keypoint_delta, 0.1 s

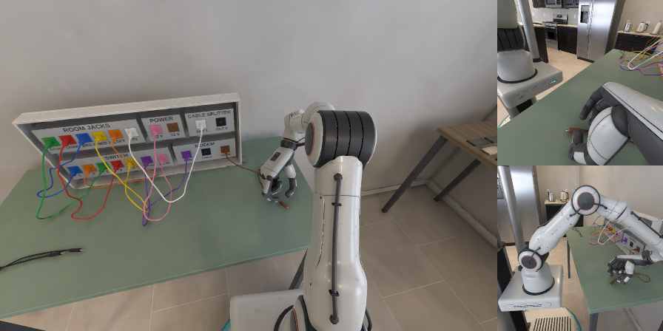R 129 632 463, 23 87 -44, -88 -1 -47, 13, tips 24 42 154, 25 91 156, 9 62 106, -14 57 94, -31 55 84. Base. Camera 660, 0 70 72, 100 0 0

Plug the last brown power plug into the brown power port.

R501519496495500498503500502t500500500i500500500m500500500r500500500l501500500 B500500500
